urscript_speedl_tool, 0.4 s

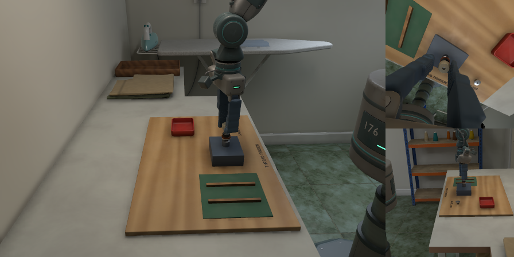R 86 363 755, -1 100 0, -29 0 96, 34. Camera 472, 0 45 89, 100 1 0

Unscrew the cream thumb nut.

speedl(in_tool([0.000, 0.000, 0.000, 0.00, 0.00, 0.00]), a=5)
rq_move(255)
